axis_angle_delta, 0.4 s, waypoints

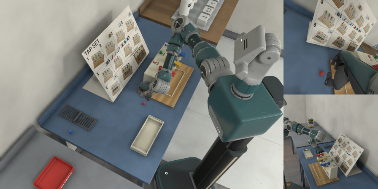R 279 -381 883, 0 0 -100, 32 -95 0, 15, tips 17 26 107, 17 68 108, 6 44 74, -10 40 65, -22 39 59. Base. Camera 564 426 2042, -19 -57 -80, -97 23 7

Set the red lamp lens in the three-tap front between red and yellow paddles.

position: -0.5 0.0 -8.4; rotation: 0.06 -0.20 0.98 1.4; thumb: 0.0 0.0 0.0; index: 0.0 -0.1 -0.1; middle: 0.0 0.0 0.0; ring: 0.0 0.0 -0.1; little: 0.0 -0.1 0.0
base: 0.0 0.0 0.0
